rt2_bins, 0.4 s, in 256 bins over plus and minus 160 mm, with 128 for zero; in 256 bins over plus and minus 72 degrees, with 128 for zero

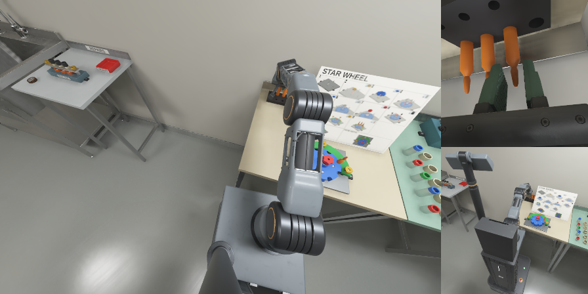R 771 0 87, 55 -16 -82, 28 96 0, 24. Base. Head 12 60. Camera 5 180 638, 49 10 -87, 21 -98 0

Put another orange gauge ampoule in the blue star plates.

0 128 128 109 128 128 128 191 128 128 128 128 128
